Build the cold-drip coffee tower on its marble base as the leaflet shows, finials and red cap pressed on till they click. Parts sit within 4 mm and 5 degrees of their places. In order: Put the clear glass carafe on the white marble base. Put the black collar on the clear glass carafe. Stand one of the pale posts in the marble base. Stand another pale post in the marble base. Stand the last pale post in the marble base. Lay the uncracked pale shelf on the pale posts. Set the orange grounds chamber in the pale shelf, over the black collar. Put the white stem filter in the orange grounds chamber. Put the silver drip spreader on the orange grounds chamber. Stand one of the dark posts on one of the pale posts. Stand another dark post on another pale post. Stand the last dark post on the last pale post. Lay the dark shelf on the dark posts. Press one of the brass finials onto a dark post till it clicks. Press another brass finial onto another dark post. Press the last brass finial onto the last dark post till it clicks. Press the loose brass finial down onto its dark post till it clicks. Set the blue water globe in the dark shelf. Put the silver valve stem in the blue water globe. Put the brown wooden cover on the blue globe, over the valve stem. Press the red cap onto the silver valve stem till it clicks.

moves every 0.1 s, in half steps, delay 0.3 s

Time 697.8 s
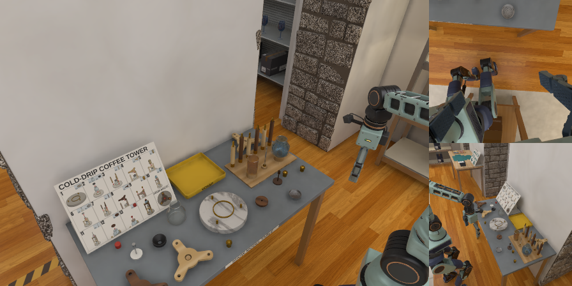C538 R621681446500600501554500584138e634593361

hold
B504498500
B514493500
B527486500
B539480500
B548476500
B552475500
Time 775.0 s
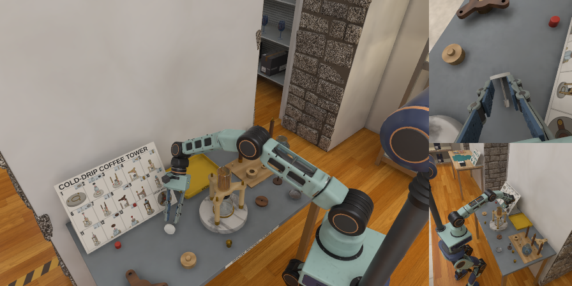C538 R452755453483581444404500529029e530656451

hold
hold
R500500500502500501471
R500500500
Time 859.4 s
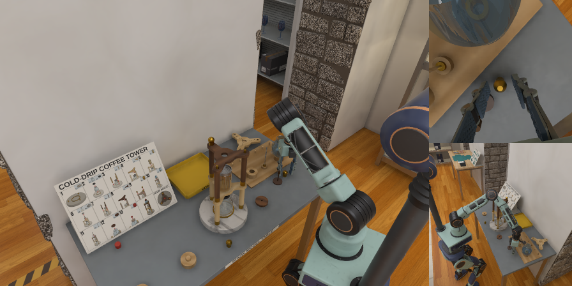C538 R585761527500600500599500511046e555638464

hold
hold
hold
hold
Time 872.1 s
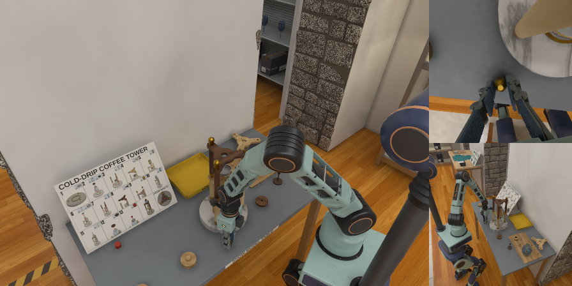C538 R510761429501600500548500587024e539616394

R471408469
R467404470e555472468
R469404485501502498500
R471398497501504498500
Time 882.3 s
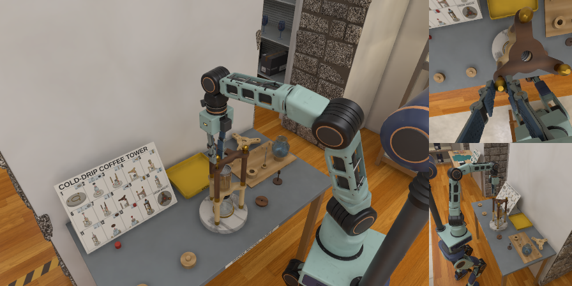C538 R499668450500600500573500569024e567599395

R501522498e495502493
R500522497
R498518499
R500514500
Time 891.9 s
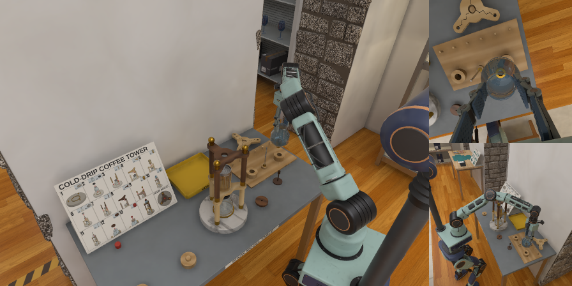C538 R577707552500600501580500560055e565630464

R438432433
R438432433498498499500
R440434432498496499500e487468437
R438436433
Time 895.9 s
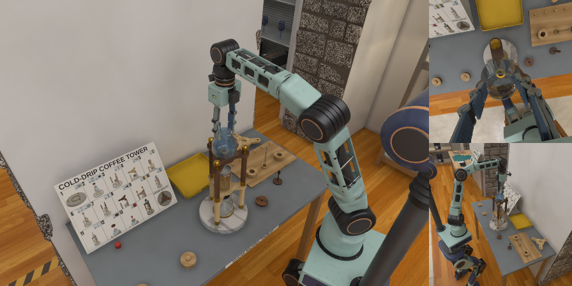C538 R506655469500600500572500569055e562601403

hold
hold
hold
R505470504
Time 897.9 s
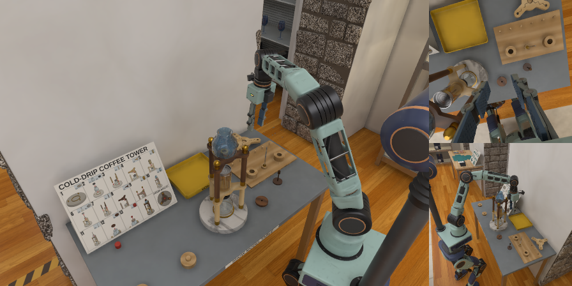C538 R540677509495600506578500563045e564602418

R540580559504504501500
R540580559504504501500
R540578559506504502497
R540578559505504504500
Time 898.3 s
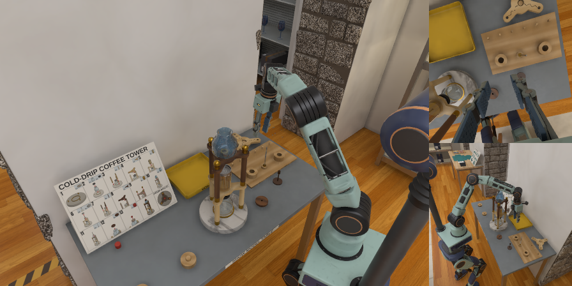C538 R549695521493599508579500561043e559608428

R537574559503504503500
R530558548504502501500
R522542533504502501500e496526533
R510520519
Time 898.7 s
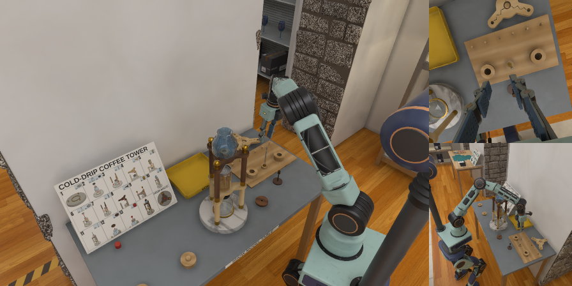C538 R558712534492599510581501559040e557615442

R502506507
hold
hold
hold
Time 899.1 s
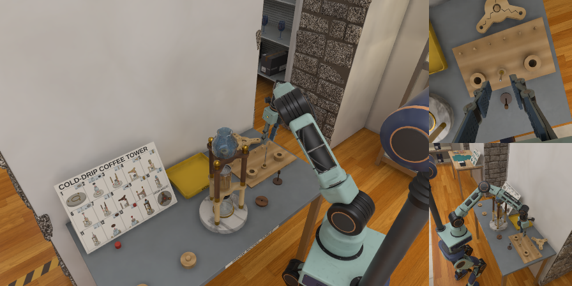C538 R562720541492599512582500558040e557621450

hold
R498520499500500500488
R497542500
R497554500
R500556500
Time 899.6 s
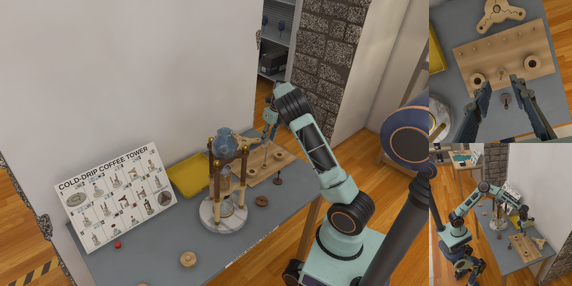C538 R562719540492599512582500558040e557621450

R501548498
R500538500
R500520500
hold
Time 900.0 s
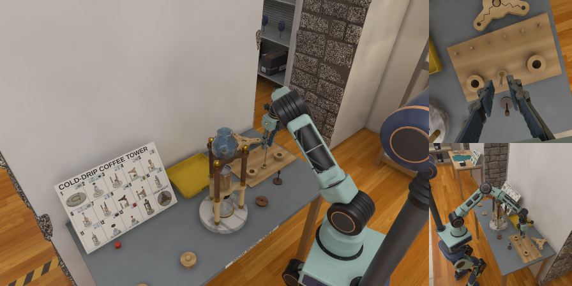C538 R561730540492599512582500558028e556625453

hold
R500500500500500500471
hold
hold
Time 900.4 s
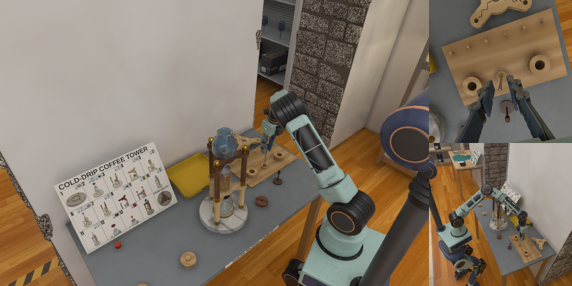C538 R561735540492599512582500558028e555626454

hold
hold
hold
hold
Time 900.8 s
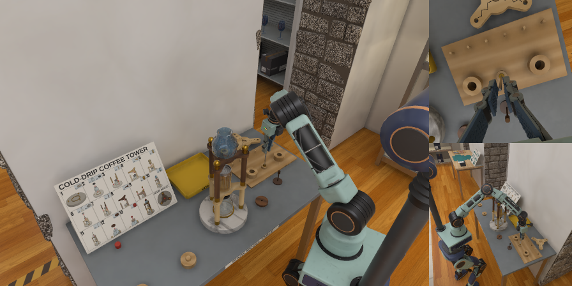C538 R561735540492599512582500558007e555626454

hold
R500476500
R497452497
R492426488e501470467
R483412476500498500500e500462453
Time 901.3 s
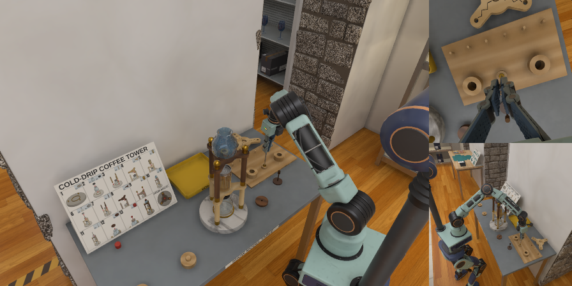C538 R561735540492599512582500558005e555626454

R477402465e503454443
R473406457500498500500
R470408452498496499500
R466408446498496499500
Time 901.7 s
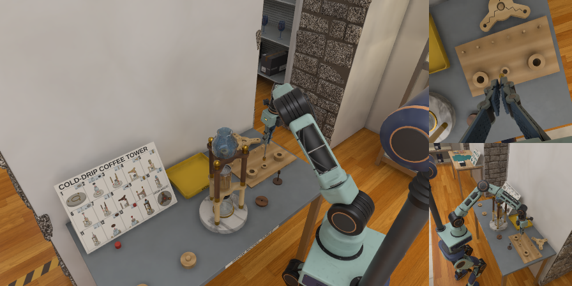C538 R559718537491599513581500558005e556620448

R466412446498496499500
R462412445
R464414447497498500500e520472444
R465414445499496502500e523474447
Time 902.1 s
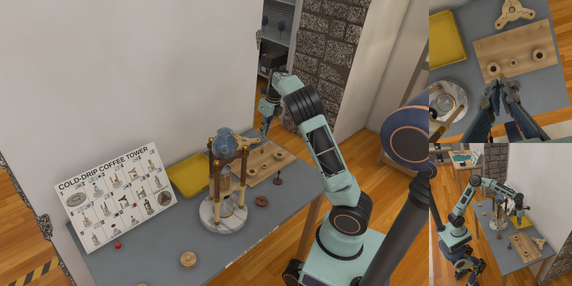C538 R552698526491599513580499560005e559610434

R465412445
R462410445498496499500
R462414448498496499500
R461414450498496499500
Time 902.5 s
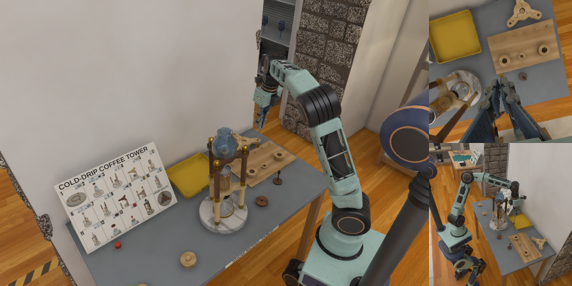C538 R545679514490599513578500562005e564602420

R462412448
R460410448499496502500
R458412450
R459414453
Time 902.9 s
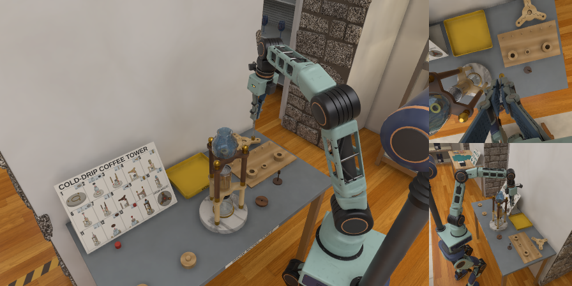C538 R537660503491599512577499564005e571598412

R454412455498496499500
R452410455e465512505
R450418454500496500500e460516508
R444426446e461516512
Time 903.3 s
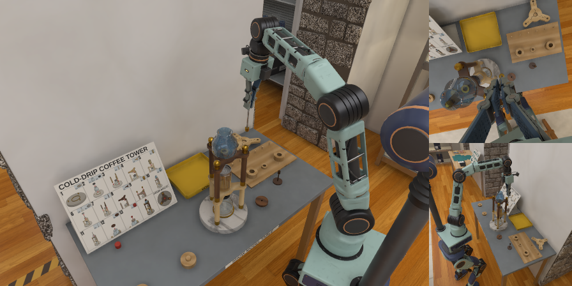C538 R528640492490599512576500565005e574597409

R440448438497496500500e468514505
R437470432497496500500e475508492
R446494437500496500500e488502480
R461508450
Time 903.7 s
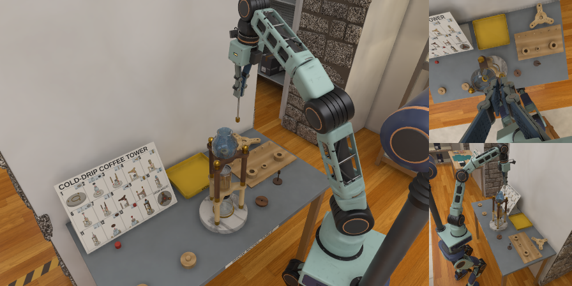C538 R517623481490599512574499567005e567600410

R480508473499498502500
hold
R499500502
hold
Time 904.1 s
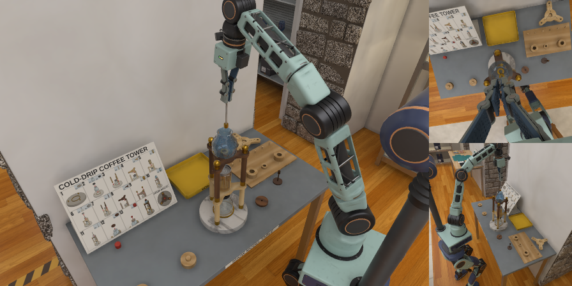C538 R507622468490599512573499569005e564600407

R500502500
R500516500
R499530502
R497540500
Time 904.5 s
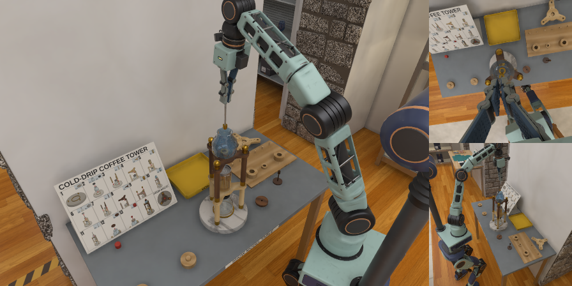C538 R507622468490599511572500569005e564600406

R500546500
R501550498
R501550498
R500548500
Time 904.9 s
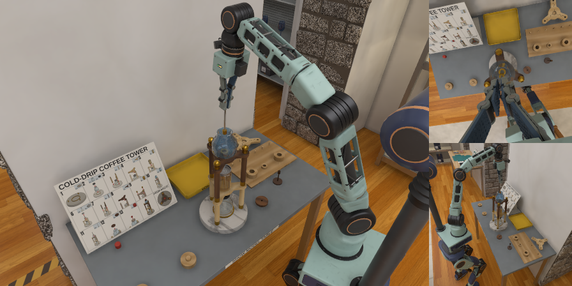C538 R506629468490599511572500569005e567599404

R500548500
R500540500
R501530498
R501522498
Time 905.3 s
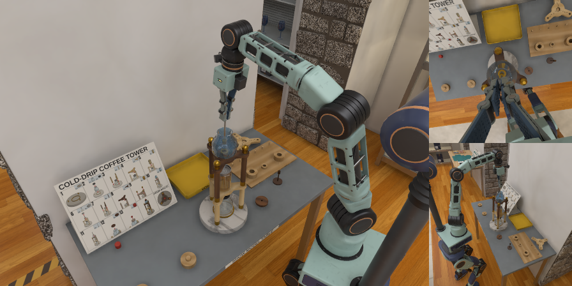C538 R506640468490599511572500569005e572597402

R500518500
R499516502e498500493
R500516500
R500514497
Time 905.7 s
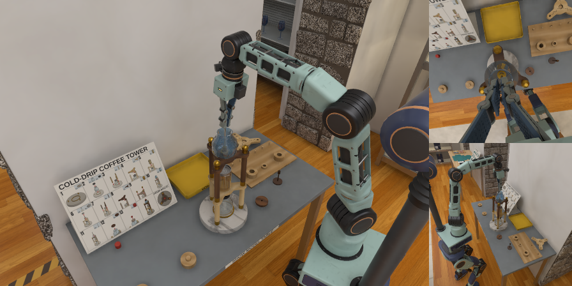C538 R506647468490599511572500569005e575596401

R502514501
R500510500
hold
hold
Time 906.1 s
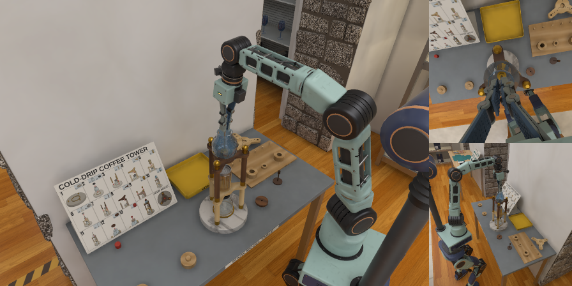C538 R506650468490599511572500569005e575596400

R500504500500500500512
hold
hold
hold
hold
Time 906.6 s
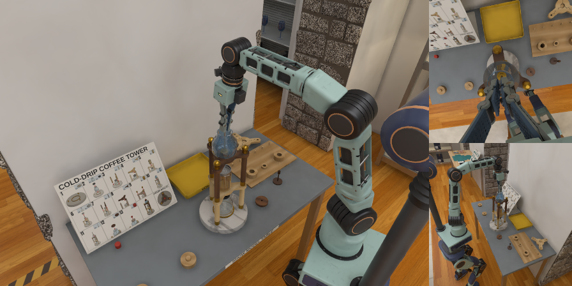C538 R506650468489599511572500569005e576596400

hold
hold
hold
hold
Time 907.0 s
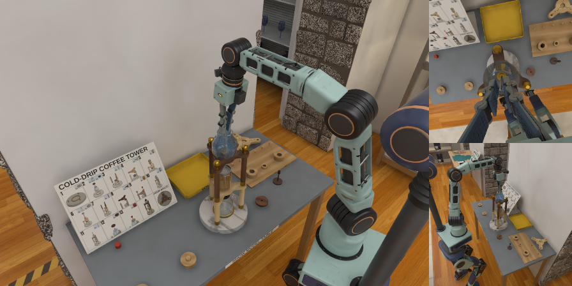C538 R506651468489599511572500569017e576596400

hold
R500466500
R505436504500500500507
R532438518498500499500
R563460537497500497513
R584494549497502497500
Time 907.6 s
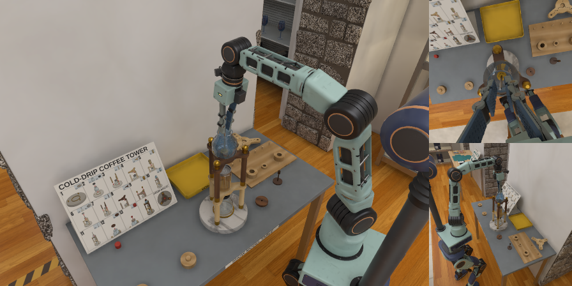C538 R506648468489599511572500569018e575596400

R588528547497502497510
R576560537
R565580531498502496514
R556592523498502496500
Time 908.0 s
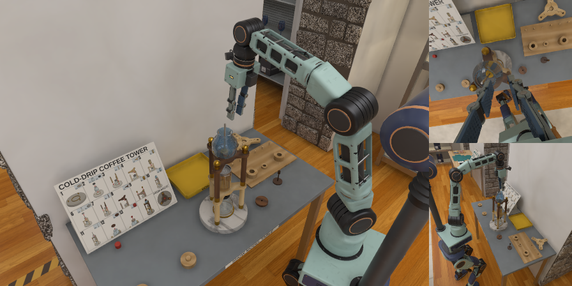C538 R518640475490599510573500569032e578595403

R549594519498502496514
R546598517
R541602513497500497511
R537604512497500497500e474504497
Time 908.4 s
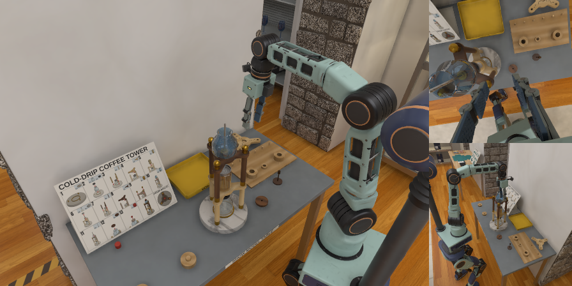C538 R533656482493599508574500568051e589593405

R532602511500502497511e459506497
R531604507500502497500e450508500
R529608506498502499510
R523608503498502499500
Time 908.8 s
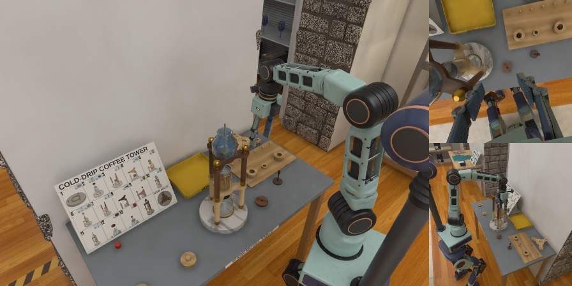C538 R542678485495600505574500567068e588594406

R519604502498502499504
R516606500498502496500
R513610497
R507608495498500499500
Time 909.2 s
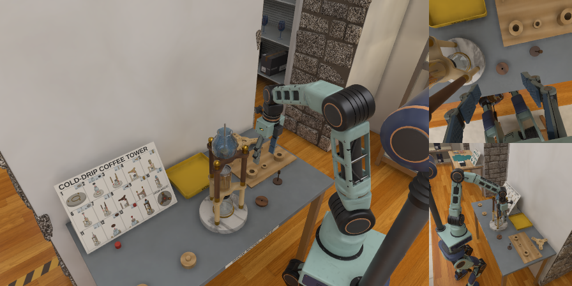C538 R548702487496600504575500566084e575596408

R506608492498500499504e439540543
R500606490498502499500
R496600489498502499500
R498584490
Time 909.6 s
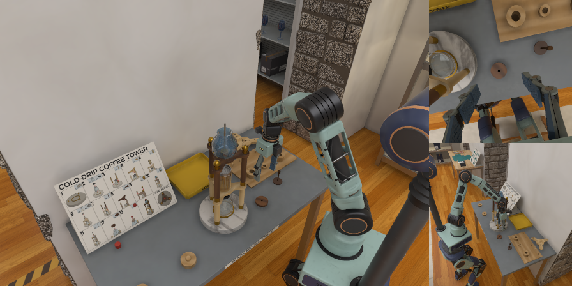C538 R551726486498600502575500566086e561603416

R498562493500500500500
R498530496
hold
hold
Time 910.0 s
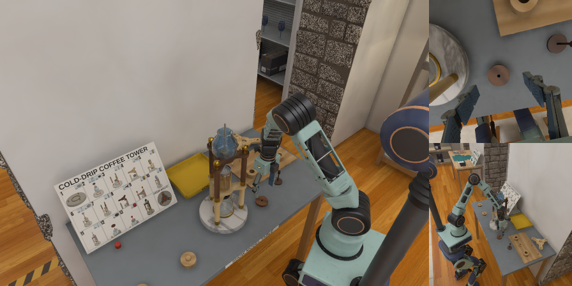C538 R551747484500600500576500565090e550612426

hold
hold
hold
R497500500
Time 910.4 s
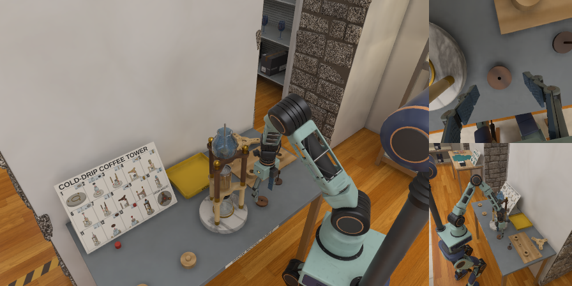C538 R551751484500600500576500565090e549614428

hold
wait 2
R500522497500500500490
R500544497
R500548500
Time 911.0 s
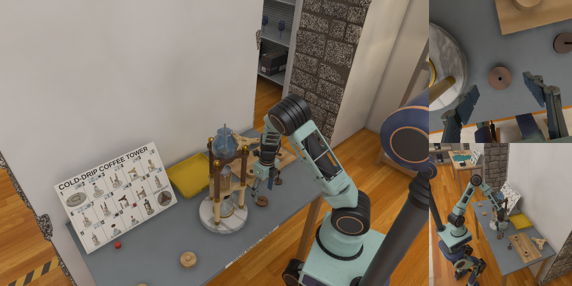C538 R550751484500600500576500565090e549614428

R500540500e482524522
R501524498e488516511
R498508499e497504503
Re502500501
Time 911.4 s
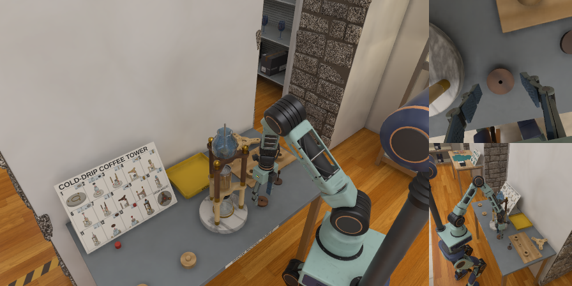C538 R550758484500600500576500565080e547617432

R500498500500500500467
hold
R500500500
hold
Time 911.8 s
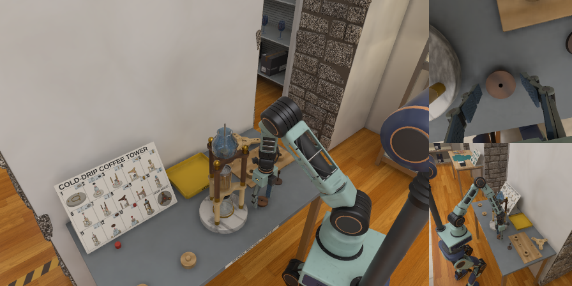C538 R550762483500600500576500565080e545619434

hold
hold
hold
hold
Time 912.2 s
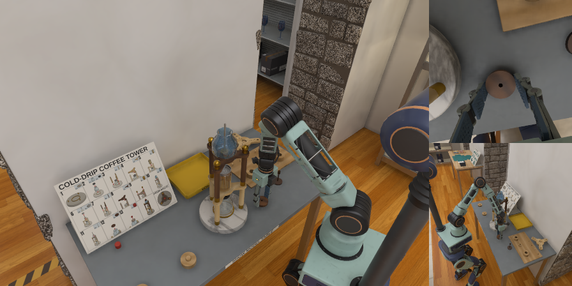C538 R550761483500600500576500565056e545619434

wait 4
R500480500
R500456500
R500430500
R499414502500498500500
R495400503
R493396505498498499500
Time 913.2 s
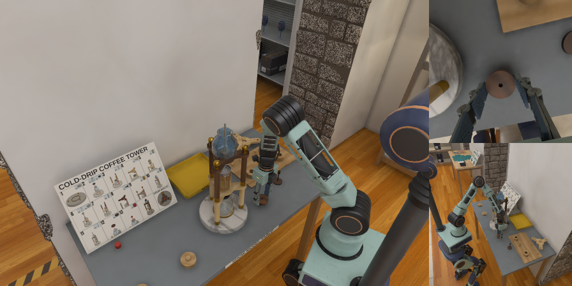C538 R550757483500600500576500565056e547617431

R493394505498496499500e538464448
R491398505498496499500
R488396505498496499500
R488394508500494497500
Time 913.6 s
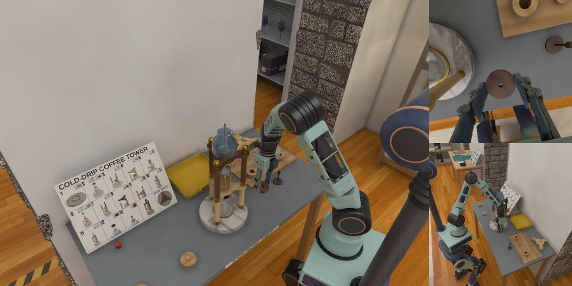C538 R549736484499600500575500566056e555607419

R486394507498494499500
R484396507498494499500
R482396509500494500500e533488486
R482396506500496500500
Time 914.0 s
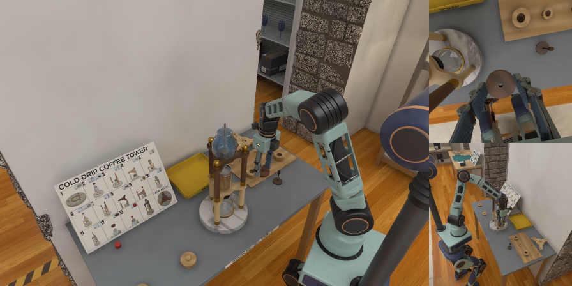C538 R547714485500600500573500569056e565600411

R479400503498496499500
R475396502498494499500
R470400496500494500500
R466398490500494500500
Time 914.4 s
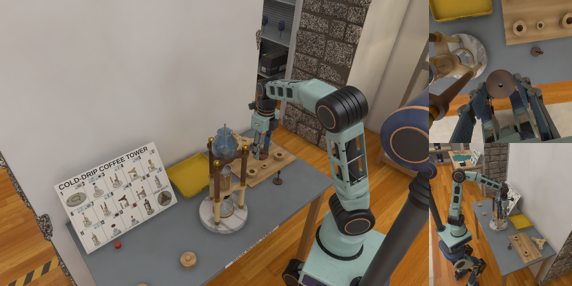C538 R544691486500600500570500571056e574597407

R463402485498494499500
R458406481498494499500e476506498
R452408473e471508497
R447414467499496502500
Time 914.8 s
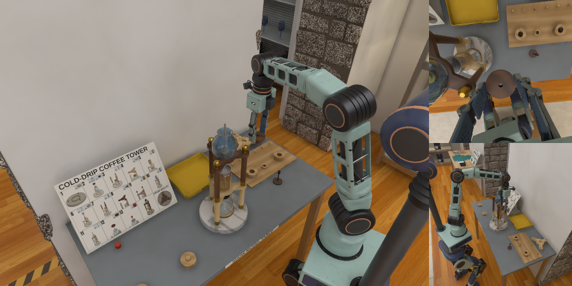C538 R538669486500600501567499574056e577596407

R441420464499494502500
R435426462500492500500
R426440457498492499500
R423458458498494499500
